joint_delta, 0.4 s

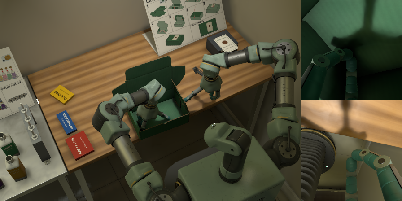R joints 112 38 -123 106 -109 86 -41, 497 -242 888, 5 -12 -99, -22 -97 10, 73, tips 0 -116 123, 8 4 147, -7 4 147. L joints 98 10 -118 84 -113 90 -51, 536 75 817, 7 22 -97, -11 -97 -23, 72, tips 0 117 123, 7 -3 146, -6 -4 146. Torso joints 299. Base. Camera -363 394 2262, 56 -22 -80, -42 -90 -4

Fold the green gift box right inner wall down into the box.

R486477503483495484471501t500500500i499499500m500500500 L493484486487494506503497t500499501i499500499m500505500 B500500500
